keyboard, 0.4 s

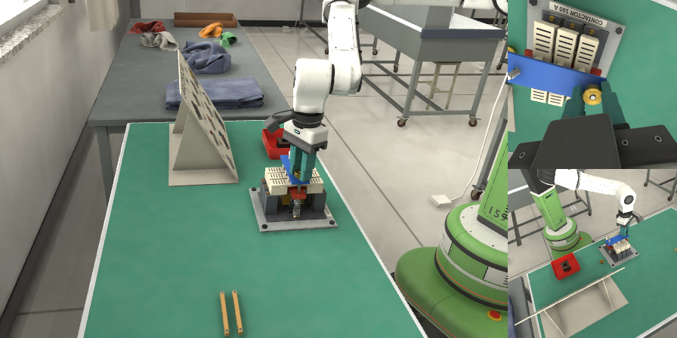R 130 501 884, 0 100 0, 59 0 -81, 26. Base. Camera 639, 2 49 87, 100 -4 0

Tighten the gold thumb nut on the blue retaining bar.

> e47 x26
